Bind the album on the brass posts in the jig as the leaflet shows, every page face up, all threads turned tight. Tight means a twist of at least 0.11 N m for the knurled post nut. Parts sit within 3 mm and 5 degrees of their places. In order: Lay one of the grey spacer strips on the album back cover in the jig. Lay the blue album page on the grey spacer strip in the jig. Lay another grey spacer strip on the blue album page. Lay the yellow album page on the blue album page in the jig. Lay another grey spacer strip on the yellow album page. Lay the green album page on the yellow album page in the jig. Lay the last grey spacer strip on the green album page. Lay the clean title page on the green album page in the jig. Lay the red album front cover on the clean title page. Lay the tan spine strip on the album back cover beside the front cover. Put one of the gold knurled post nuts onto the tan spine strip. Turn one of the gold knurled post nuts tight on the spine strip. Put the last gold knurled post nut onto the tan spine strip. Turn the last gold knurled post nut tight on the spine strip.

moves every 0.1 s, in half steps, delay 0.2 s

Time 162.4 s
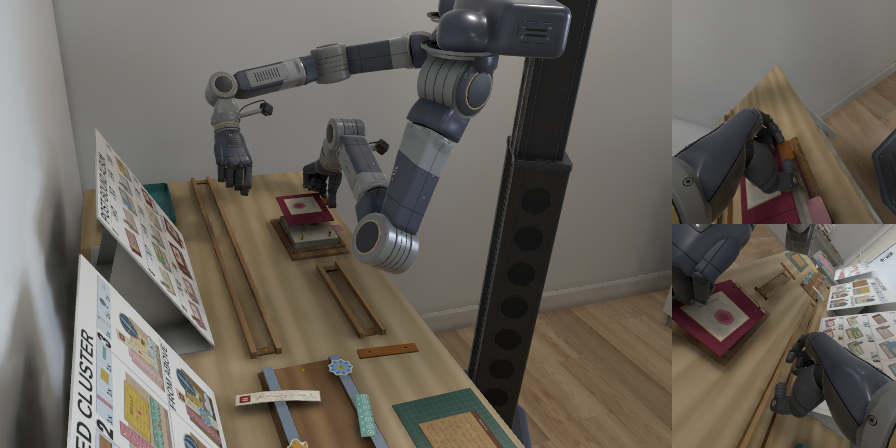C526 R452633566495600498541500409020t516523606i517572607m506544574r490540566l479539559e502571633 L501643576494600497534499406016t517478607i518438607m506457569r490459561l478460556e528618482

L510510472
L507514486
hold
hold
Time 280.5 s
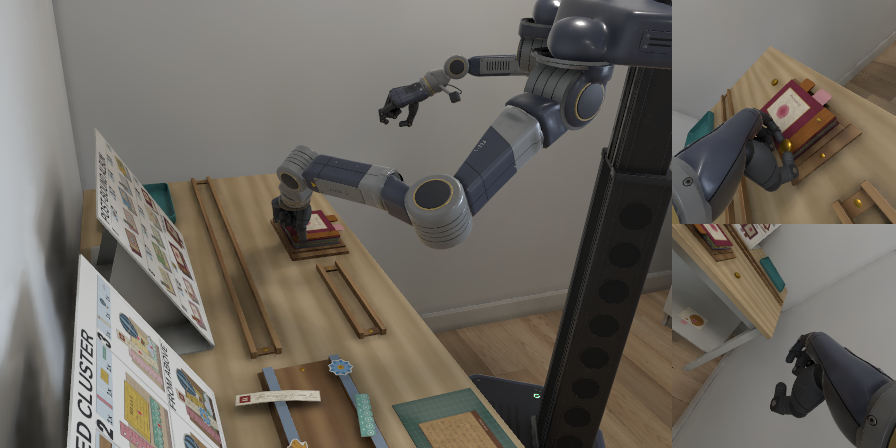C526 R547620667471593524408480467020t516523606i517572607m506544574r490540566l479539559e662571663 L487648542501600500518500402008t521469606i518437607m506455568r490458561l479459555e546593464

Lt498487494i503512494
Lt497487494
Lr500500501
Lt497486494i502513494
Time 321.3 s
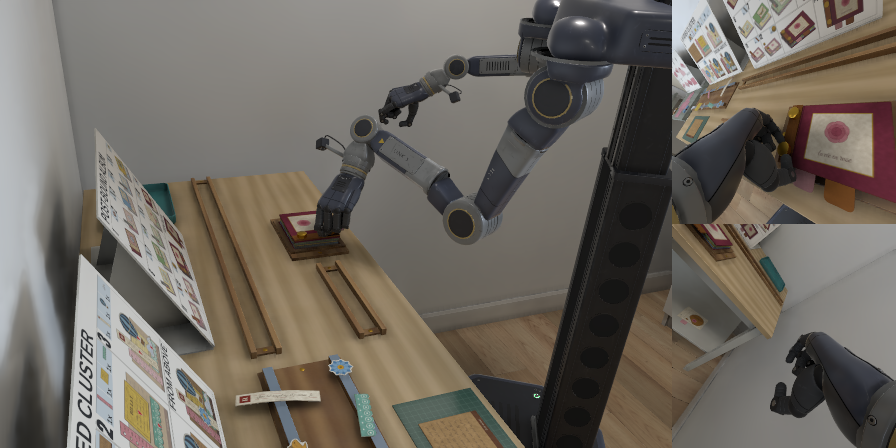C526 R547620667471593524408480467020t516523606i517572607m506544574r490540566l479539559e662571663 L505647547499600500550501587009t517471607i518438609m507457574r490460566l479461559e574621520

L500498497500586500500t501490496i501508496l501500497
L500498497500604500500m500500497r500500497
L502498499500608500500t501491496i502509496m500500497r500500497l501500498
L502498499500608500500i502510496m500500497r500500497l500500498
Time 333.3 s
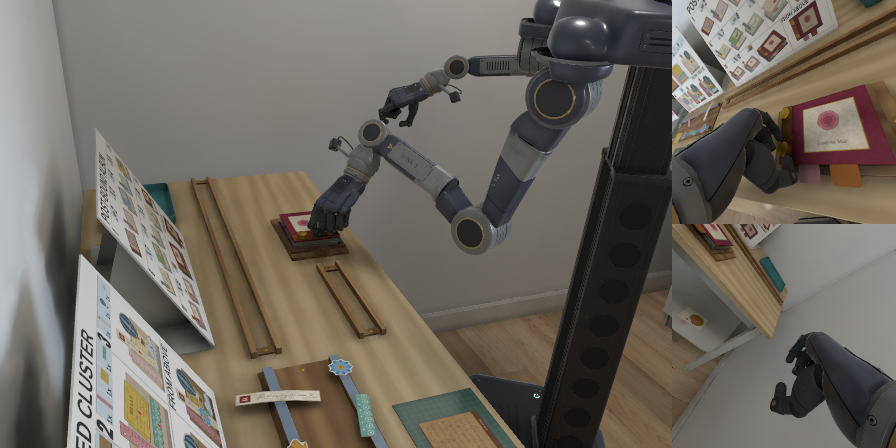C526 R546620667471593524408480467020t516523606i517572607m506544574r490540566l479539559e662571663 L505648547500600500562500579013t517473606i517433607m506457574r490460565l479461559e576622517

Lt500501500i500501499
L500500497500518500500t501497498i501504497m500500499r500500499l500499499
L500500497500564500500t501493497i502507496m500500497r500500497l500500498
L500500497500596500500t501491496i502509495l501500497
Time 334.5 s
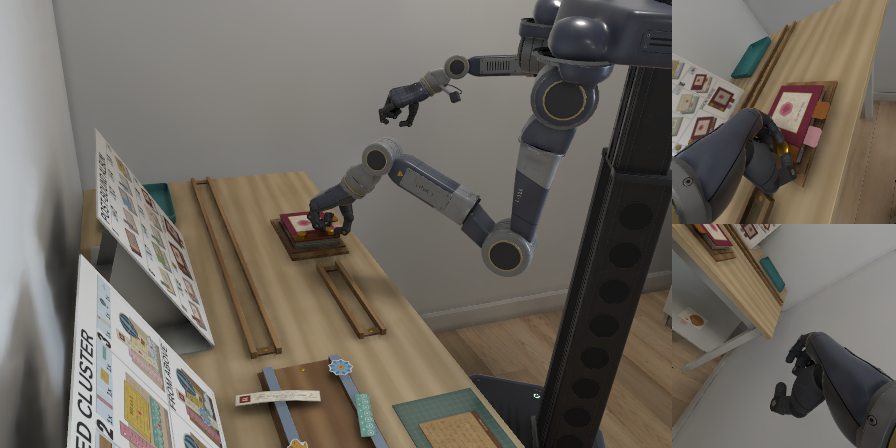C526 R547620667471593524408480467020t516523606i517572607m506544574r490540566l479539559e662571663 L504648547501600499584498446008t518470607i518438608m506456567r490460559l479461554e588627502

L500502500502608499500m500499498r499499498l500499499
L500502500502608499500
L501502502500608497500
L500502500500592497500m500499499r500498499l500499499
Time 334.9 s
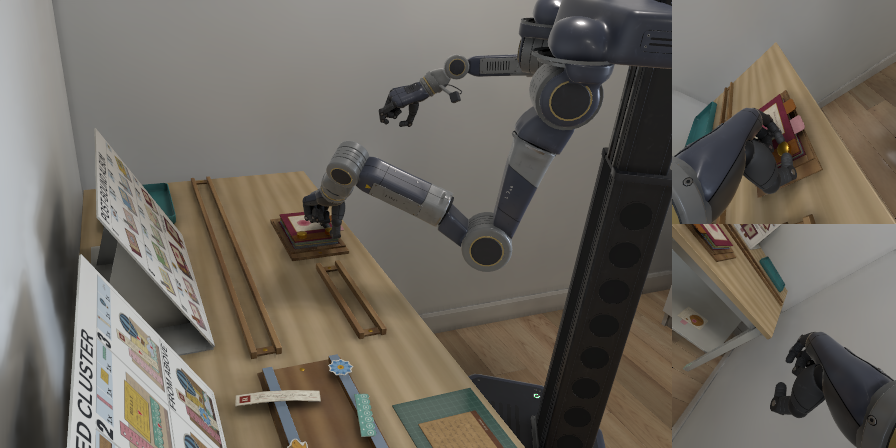C526 R547620667471593524408480467020t516523606i517572607m506544574r490540566l479539559e662571663 L504648548500600499518499402008t519470607i518438608m506456564r490459557l478459552e574624503

L502502499502550499500
hold
L502502499499502498500
hold
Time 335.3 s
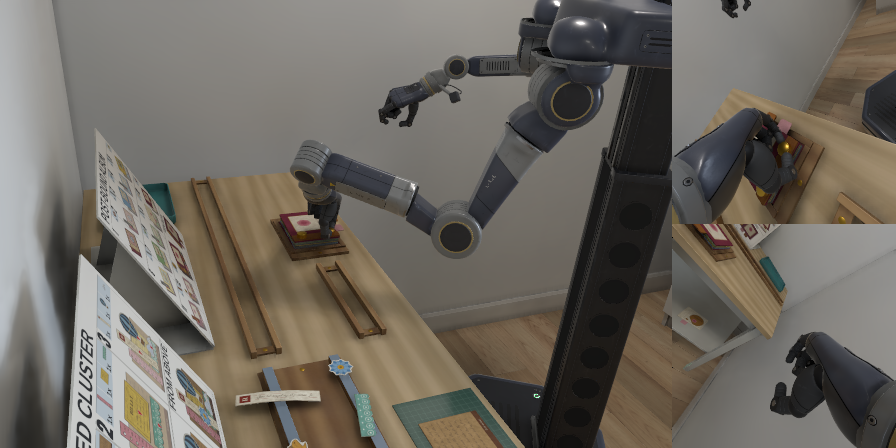C526 R547620667471593524408480467020t516523606i517572607m506544574r490540566l479539559e662571663 L504647548500600500476500403009t519470606i518438608m506455563r490457556l478458551e563619503

hold
L502502499499498498500t499495497i501506497
L502502499499496498500t500499500i500501500
L502500499499490498500t500501500i500499500
L500500497500478497500t500503501i500497500
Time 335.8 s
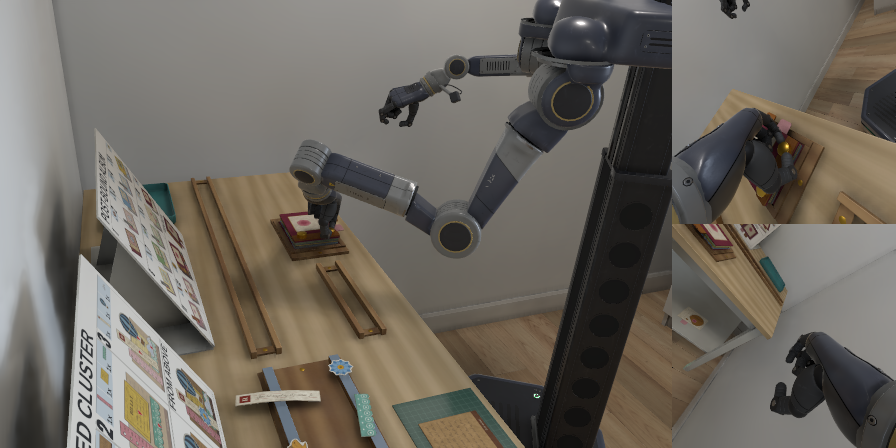C526 R547620667471593524408480467020t516523606i517572607m506544574r490540566l479539559e662571663 L504647548500600500477500403009t519470606i518438608m506455563r490457556l478458551e563619503

L500500497499446498500t500504500i500496500
L500498497500416500500t499504501
L505498496500402500500t499503499i499497500
L505498496500400500500t499500499m500501504r500501502l500501501
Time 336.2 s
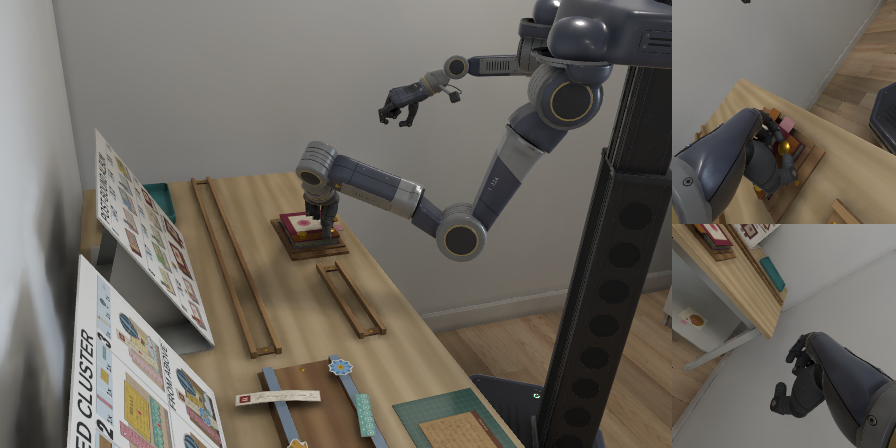C526 R546621667471593524408480467020t516523606i517572607m506544574r490540566l479539559e662571663 L503648548501600499506499400014t519473607i518434608m506455563r490457556l478458551e572623503

L502498496498400501500m500502507r500502506l500501503
L502498496498400501500t499499500m500502507r500501505l500501503
L503498497500400500500m500500506r500501503l501502506
L503500497500400500500m500500504r500502504l501501503
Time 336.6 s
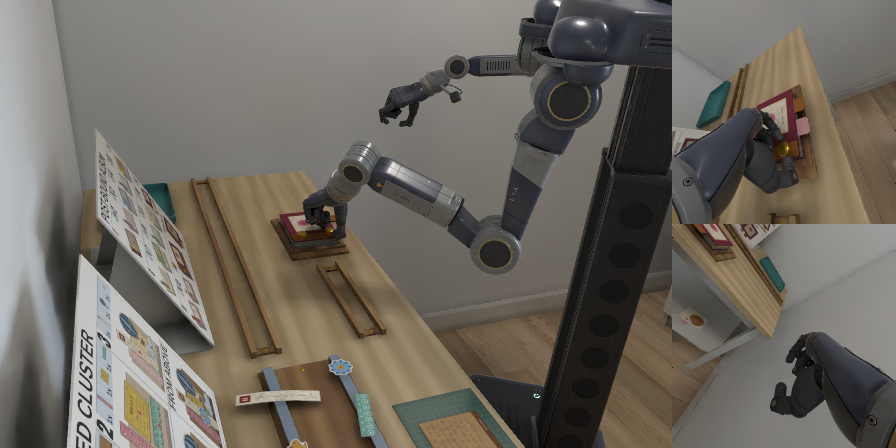C526 R547620667471593524408480467020t516523606i517572607m506544574r490540566l479539559e662571663 L504648547502600499566498425015t518474606i517432608m506456567r490458558l478459552e584627502

L502500499498400501500m500500503l500500503
L503500500498400501500m500500502l500500502
L503500500498400501500r500500502l501501502
L503500497497400500500l501501502
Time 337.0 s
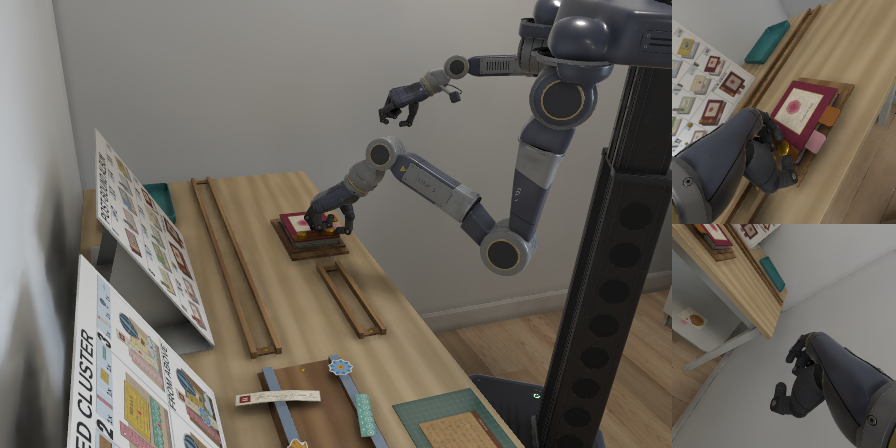C526 R547620667471593524408480467020t516523606i517572607m506544574r490540566l479539559e662571663 L504648547501600500600499501015t517474606i517432608m506457573r490461564l478460557e587627505

L503500497499398498500r500499501
L504500499499402498500t500496500i501505500r500499501
L503498500497430500500t500490500
L502498499499460498500t500495500i501506500
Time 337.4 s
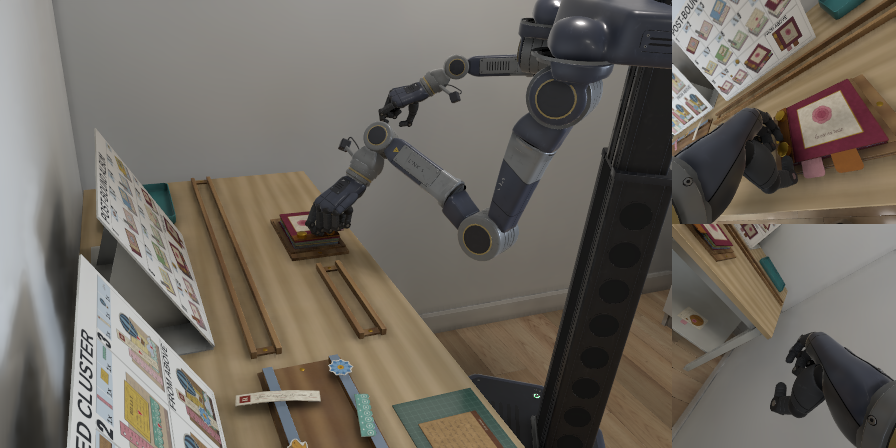C526 R547620667471593524408480467020t516523606i517572607m506544574r490540566l479539559e662571663 L504648547500600501572499569015t517474606i517432608m506456574r490460566l479461559e577623516

L503498497499482498500t500503500i501506500
L502498496499502498500t500502498i500503498
L500500497500546497500t501497497i501505496m500500498r500500498l500499498
L500500497502588499500t501490496i501506495m500500497r500500497l501500497
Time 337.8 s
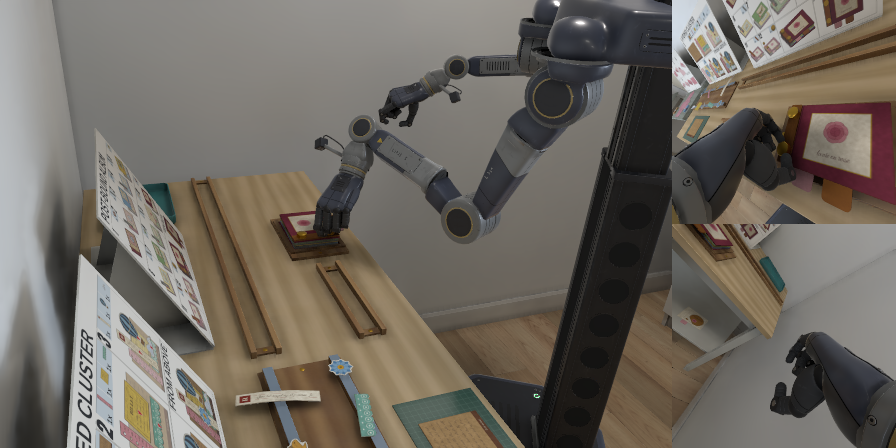C526 R547620667471593524408480467020t516523606i517572607m506544574r490540566l479539559e662571663 L505647547500600500551500586009t517471607i518437609m506456574r490460566l479461559e574621520

L502498496500604500500i501506497m500500497
L500498497500608500500t500491497i501509497m500500497r500500497l501500497
L499498498503608500500m500500497r500500497
L499500498503608500500t500491496m500500497l500500498
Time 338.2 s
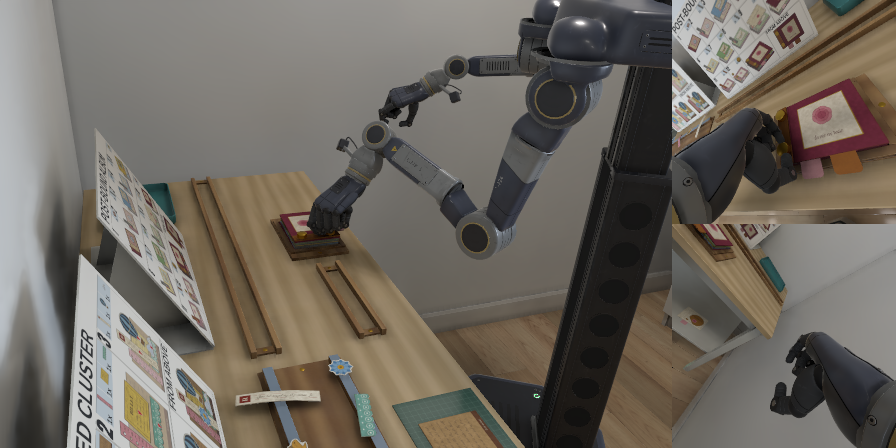C526 R547620667471593524408480467020t516523606i517572607m506544574r490540566l479539559e662571663 L504648547502600499592499539008t518470606i518438607m506456571r490460563l479461557e584626507

L499500498501606502500m500500497r500500497l500500498
L499500498501604502500
L499500498501604502500i502510495m500500497r500499497l500499498
L497502500502606499500
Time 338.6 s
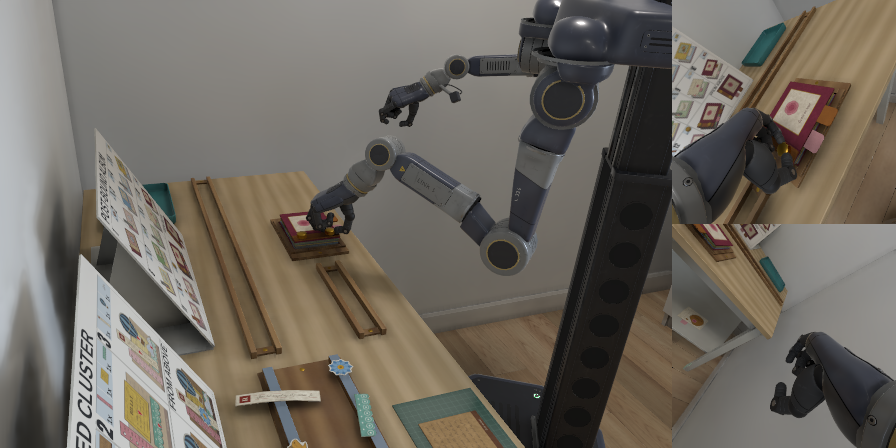C526 R547620667471593524408480467020t516523606i517572607m506544574r490540566l479539559e662571663 L504648547501600499592498460008t519470607i518438608m506456567r491460560l479461554e589627502

L498502501502608499500m500500497l500499498
L498502501502608499500t499491496m500499498r499499498
L498502501502608499500
L500502500502604499500
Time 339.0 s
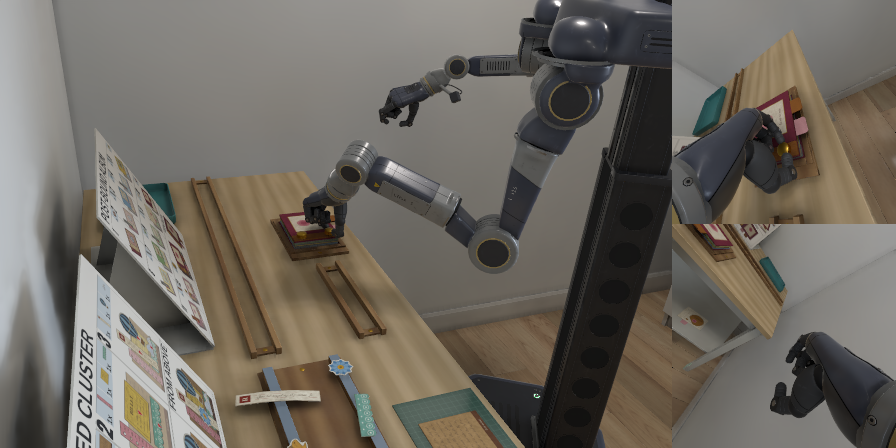C526 R547620667471593524408480467020t516523606i517572607m506544574r490540566l479539559e662571663 L504647548500600499535499406008t519470607i518438608m506456564r491459558l479460552e575624503

L500502500502568499500m500499499r500498499l500499499
L499502498500526497500
hold
hold
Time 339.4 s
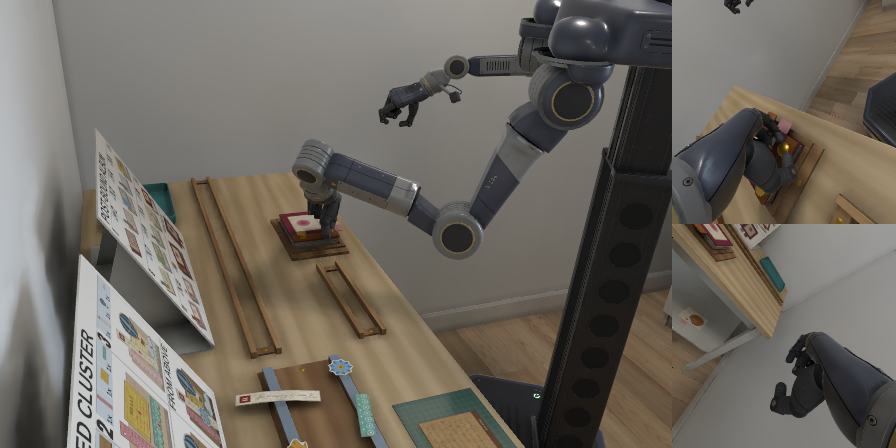C526 R547620667471593524408480467020t516523606i517572607m506544574r490540566l479539559e662571663 L504647548500600500476500403009t519470607i518438608m506455563r490458556l478459551e563619503

L500500497500500500500
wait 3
L502500499500500500500
hold
Lt498491495
hold
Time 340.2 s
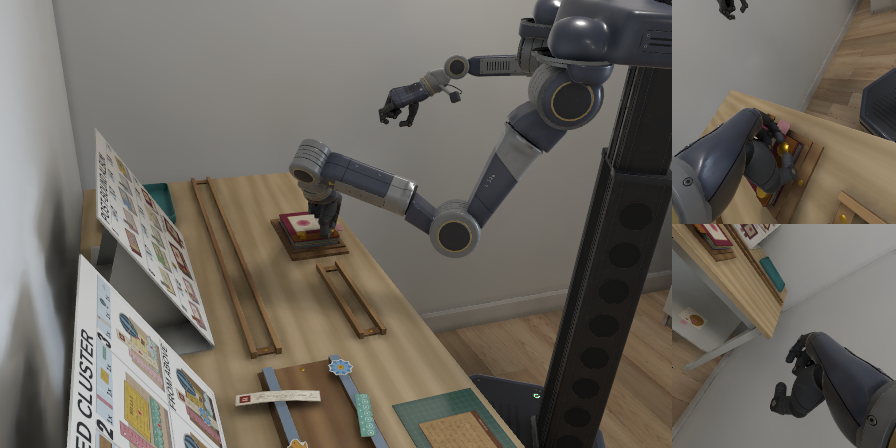C526 R547620667471593524408480467020t516523606i517572607m506544574r490540566l479539559e662571663 L504647548500600500475500403009t519470607i518438608m506455562r490457556l478458551e563619503

hold
L499500498502498499500t499496498i501505498
L499502498500494497500t501500500i500501500
L499502498500488500500t501502500i500499500
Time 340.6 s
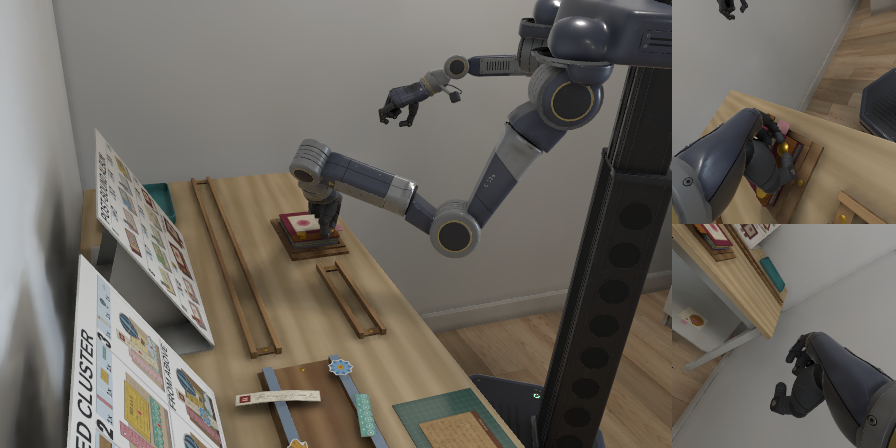C526 R547620667471593524408480467020t516523606i517572607m506544574r490540566l479539559e662571663 L504647548500600500475500403009t519470607i518438608m506455562r490457556l478458551e563619503

L499502498501478502500t500504501i499497500
L500500497500448500500t499504500i499496500
L500500497500416500500t499504501i499496500
L502498496500402500500t499501500i500497500m500501503r500502502l500501502
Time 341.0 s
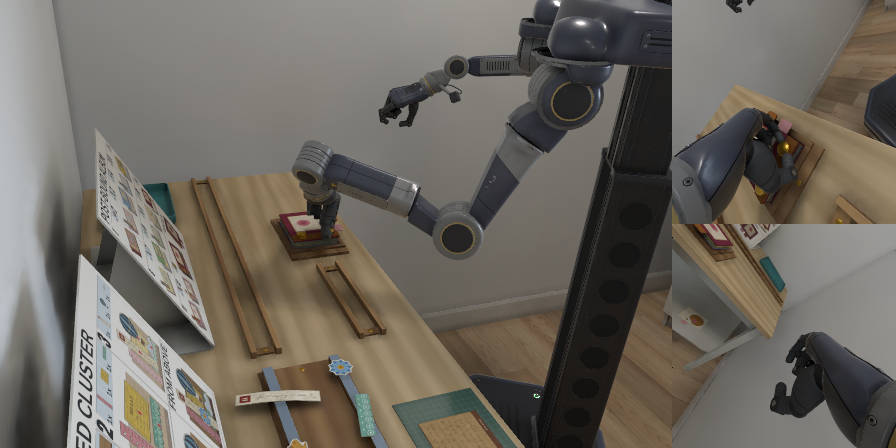C526 R546620667471593524408480467020t516523606i517572607m506544574r490540566l479539559e662571663 L503648548500600500489500401012t519472607i518436608m506455562r490457556l478458551e568621502

L503496495501400502500t499500499m500502507r500501504l500501503
L505498496501400502500t499499499m500502508r500503505l501502506
L503498497500400500500m500501507r500501506l500500504
L502498499500402500500m500500505l500500502
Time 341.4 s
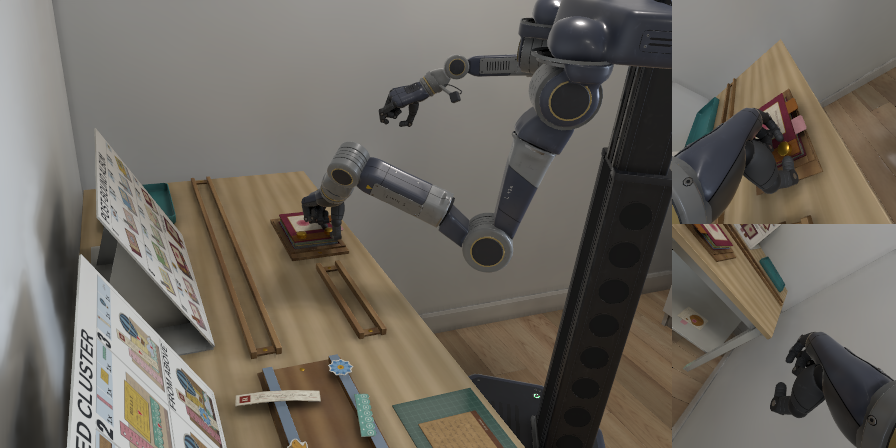C526 R547620667471593524408480467020t516523606i517572607m506544574r490540566l479539559e662571663 L504648547501600500558500419015t518474607i517432608m506456567r490459558l478459553e585627502

L502498499498402501500r500500504l500500502
L503500497498400501500m500500502
L504500499500398500500r500500502
L503500500500398500500l500500502
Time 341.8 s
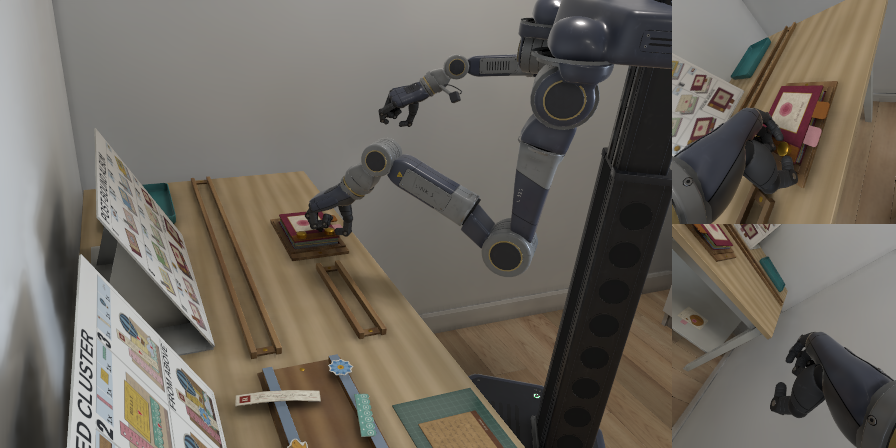C526 R547620667471593524408480467020t516523606i517572607m506544574r490540566l479539559e662571663 L504648547501600500596499471015t518474606i517432608m506457573r490460564l478460556e590628502

L502500499500400500500r500500501
L503500497499400498500
L503500497499404498500t500496500i500505500l501501501
L503498500499428498500t500490500
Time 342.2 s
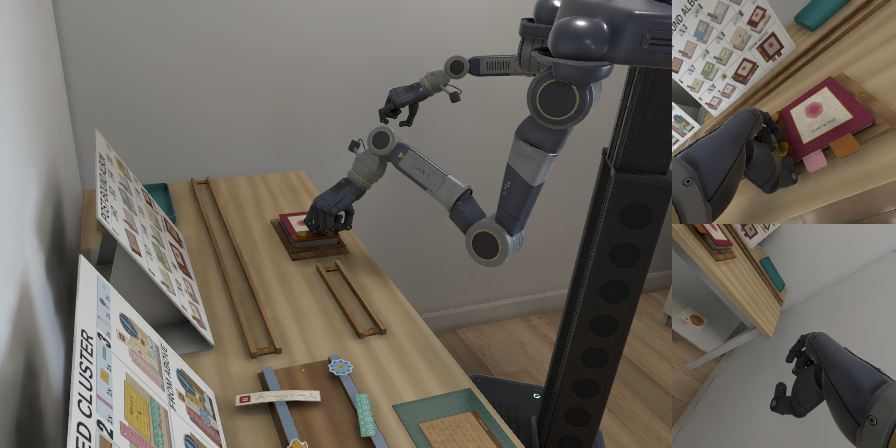C526 R547620667471593524408480467020t516523606i517572607m506544574r490540566l479539559e662571663 L504648547500600501589499545015t518474606i517432608m506457574r490460566l478460559e583626509

L503498500499458498500t500495500i501506500
L503498497499482498500t500502500i501506500
L502498496499504498500t500502499i500503499
L500500497499546498500t501497497i501505496m500500498r500500498l500500498
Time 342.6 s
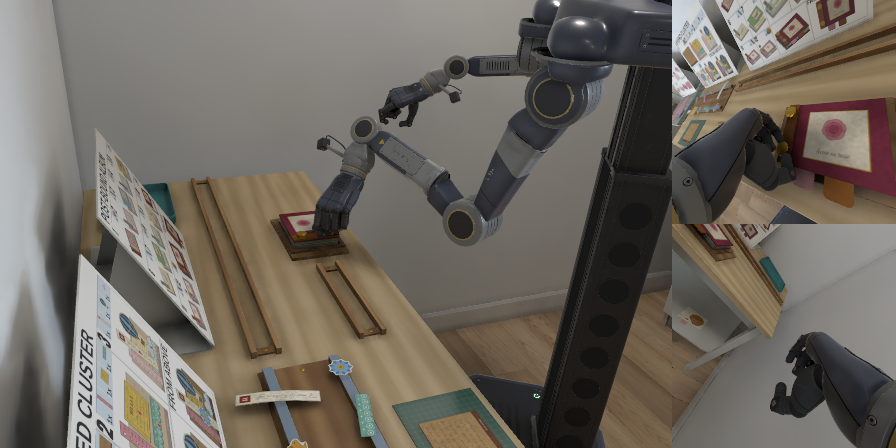C526 R547621667471593524408480467020t516523606i517572607m506544574r490540566l479539559e662571663 L505648548500600500553500585008t517469607i518436609m506457574r490460566l479461560e574621519

L500500497500586500500t501491496i501506495m500500497r500500497
L500498497500606500500m500500497l501500497
L500498497500608500500i501507497m500500497r500500497l501499497
L499498498501606502500i502508496m500500497r500500497
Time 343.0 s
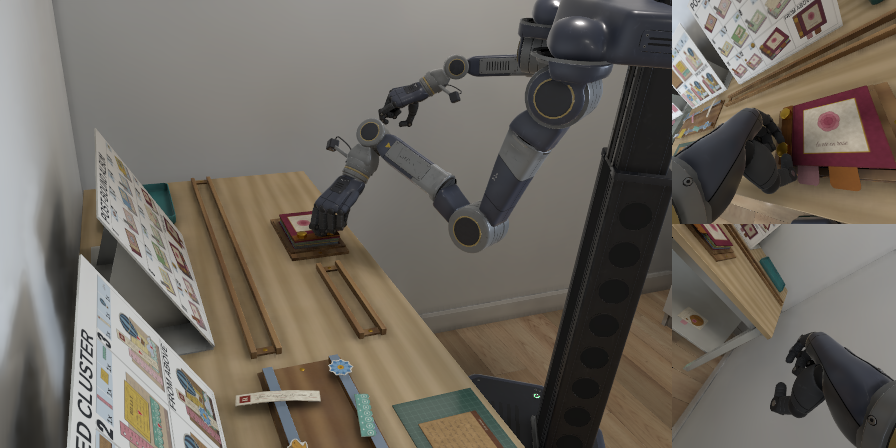C526 R547620667471593524408480467020t516523606i517572607m506544574r490540566l479539559e662571663 L504648547501600500583499556008t518470606i518438607m506457572r490460564l479461558e582626510

L499498498501604502500m500500497r500500497l500500498
L499498498501602502500m500500497r500500497l500500498
L499498498501602502500e492500485
L497498500501604502500m500500497r500499497l500499498
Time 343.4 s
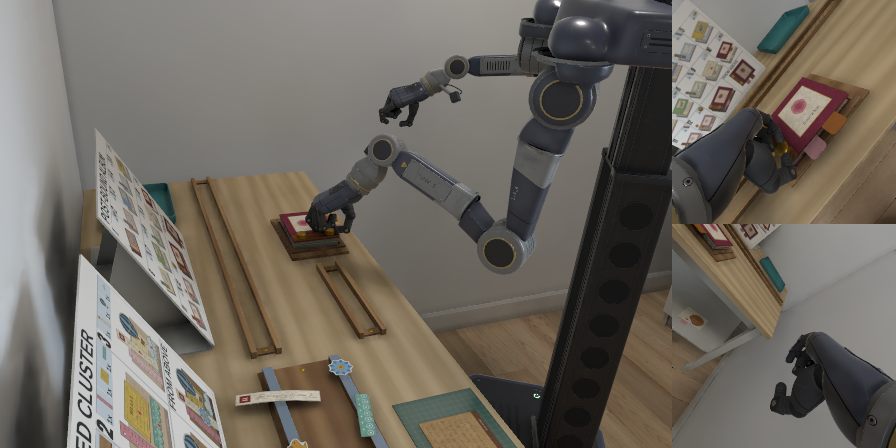C526 R547620667471593524408480467020t516523606i517572607m506544574r490540566l479539559e662571663 L504648547501600499598499480008t518470606i519438608m506457568r490460561l479460555e590628502

L497500500500606500500
L498500501502608499500
L498500501502608499500m500499498r499499499l500499498
L498500501502608499500
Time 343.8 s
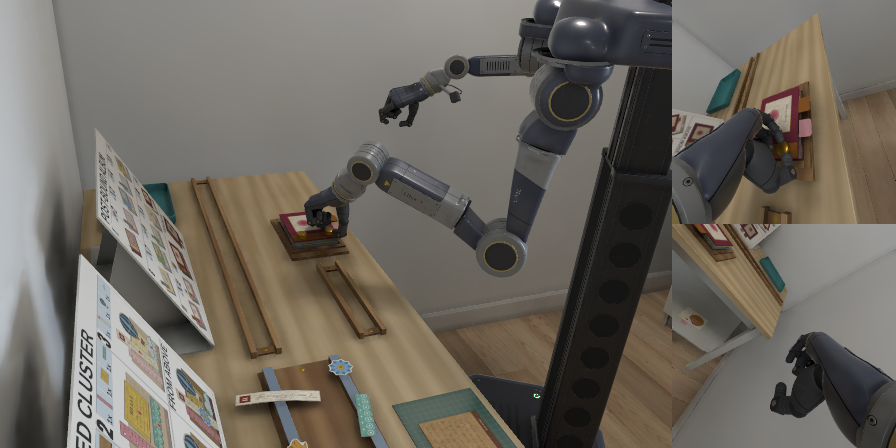C526 R547620667471593524408480467020t516523606i517572607m506544574r490540566l479539559e662571663 L504648547500600499555499416008t519470606i519438608m506457565r490459558l479460553e580626501

L500500503502606499500
L500500500502574499500m500499499r500499499
hold
hold
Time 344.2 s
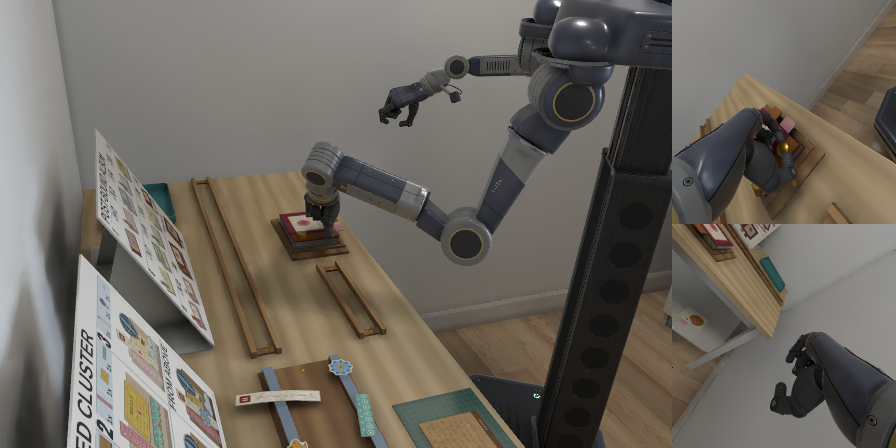C526 R547620667471593524408480467020t516523606i517572607m506544574r490540566l479539559e662571663 L504648548500600500487500401008t519470606i519438607m506456563r490459557l478459551e565620501

hold
L500500500t498494498i500507497r500499499
L500500500499496498500t499498499i500503499
L500498500499490498500t500501500i500499500r500501500
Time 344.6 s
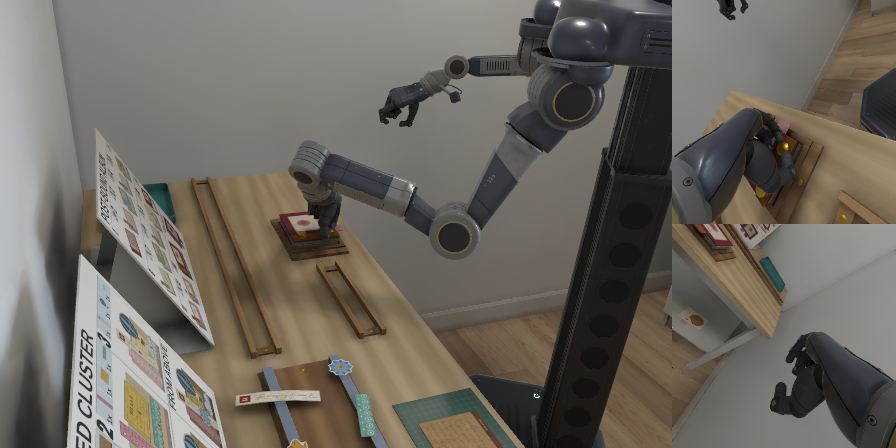C526 R547620667471593524408480467020t516523606i517572607m506544574r490540566l479539559e662571663 L504648548500600500475500403008t519470606i519438607m506455563r490458556l478459551e562619501

L498498501500478500500t501502500i501498500r500501500
L500498500500444500500t500504500i500497500
L502498496500412500500t500504501i500496500
L503498495500398500500t499503500
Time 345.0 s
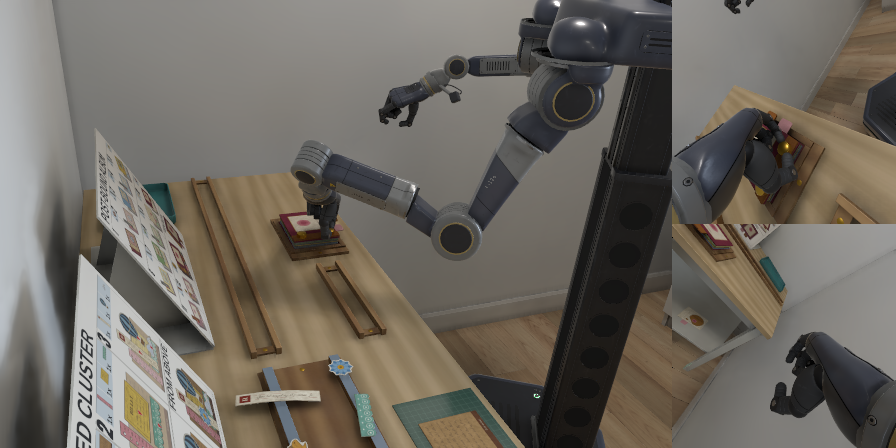C526 R546620667471593524408480467020t516523606i517572607m506544574r490540566l479539559e662571663 L503648548500600500488500401011t520471607i519436608m506455563r490458556l478459551e567621501

L503498495500396500500t499501500m500501502r500500502l500501501
L503498497500396500500i499499500m500501506r500501504l500501503
L503498497500396500500t499499500m500502507r500499505
L503498497501398502500t499499500m500501507r500501506l501501506
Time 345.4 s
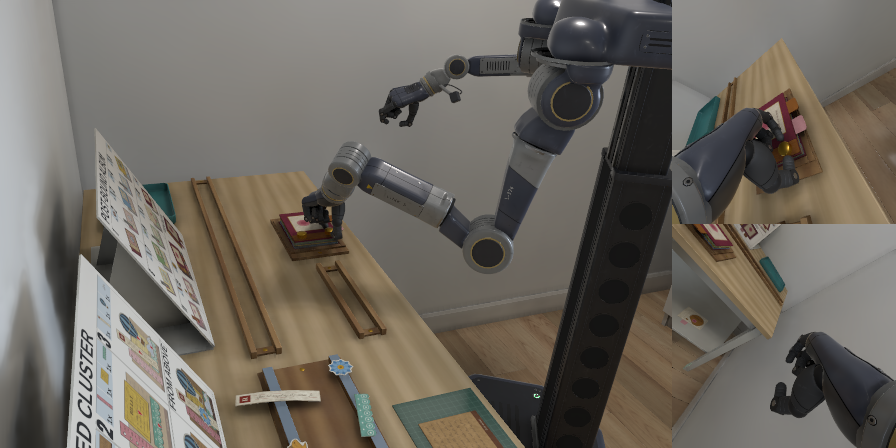C526 R547620667471593524408480467020t516523606i517572607m506544574r490540566l479539559e662571663 L504648547501600499552499414016t519475607i519433608m506455563r490458556l478459551e581626501

L503500497500400503500m500500506
L503500497498398501500r500502503l500500503
L503500497499396498500t499500500r500500502l500500502
L502500499499396498500m500500501r500500502l500500502
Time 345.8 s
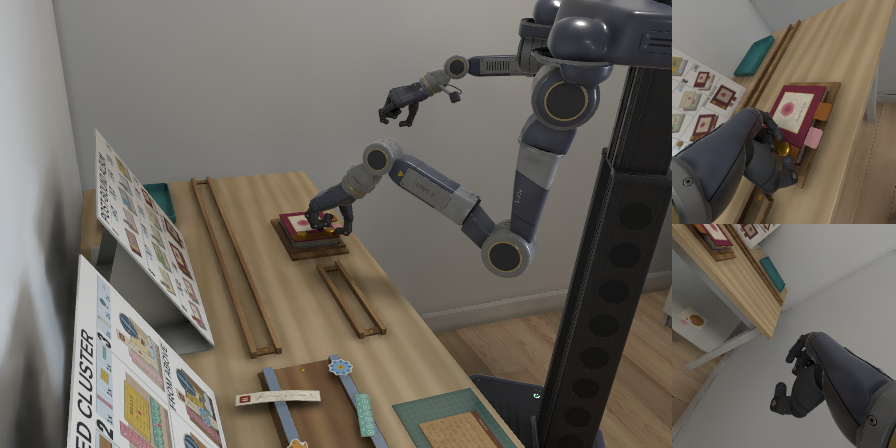C526 R547620667471593524408480467020t516523606i517572607m506544574r490540566l479539559e662571663 L504648547501600500597499475014t518474607i518432608m506457572r490459563l479461557e589628502

L503500500497398500500t500497500i500503500
L503498500498424501500t500495500i501510500
L503498497498454501500i500505500
L502500496499478498500i500505500
